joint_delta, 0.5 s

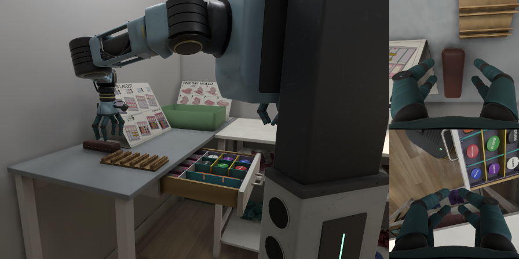R joints 51 60 -60 134 74 -99 35, 342 -193 219, -1 0 -100, 84 54 -1, 13, tips 18 -15 131, 19 15 131, -19 15 131, -19 -15 131. L joints 69 52 -77 64 80 -81 -29, 550 407 151, 0 0 -100, -76 65 0, 69, tips 19 43 131, 19 -43 131, -19 -42 131, -19 43 131. Torso joints 700. Base. Camera -451 392 384, 92 -32 -21, -32 -95 2

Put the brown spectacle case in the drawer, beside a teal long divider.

R501496499496500498500501t500500500i500500500m500500500r500500500 L464461498434493545469466t500490500i500514500m500512499r500487499 B500500500
